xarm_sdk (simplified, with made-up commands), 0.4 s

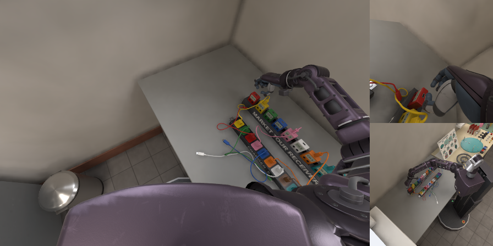R 533 -330 921, 2 7 -100, 87 48 5, 8, tips 15 25 91, 15 54 92, 5 36 62, -8 34 56, -17 33 50. Base. Head 0 63. Camera 114 -3 1435, 45 0 -89, 0 -100 0
arm.set_servo_cartesian([533.4, -329.9, 920.6, 177.2, -2.9, 119.2])
arm.set_gripper_position(83)
arm.move_thumb(15.0, 24.6, 90.5)
arm.move_index(14.6, 53.9, 91.9)
arm.move_middle(5.5, 36.2, 62.2)
arm.move_ring(-8.0, 34.0, 55.9)
arm.move_little(-17.5, 33.3, 50.3)
base.move(0.0, 0.0, 0.0)
head.move(0.0, 63.0)

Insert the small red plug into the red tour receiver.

arm.set_servo_cartesian([519.9, -299.2, 952.2, 177.0, -2.3, 119.7])
arm.set_gripper_position(145)
arm.move_thumb(14.0, 20.6, 90.5)
arm.move_index(13.6, 57.9, 91.9)
arm.move_middle(5.5, 36.3, 62.3)
arm.move_little(-17.3, 33.3, 50.4)
base.move(0.1, 0.0, 0.0)
head.move(0.1, 62.9)
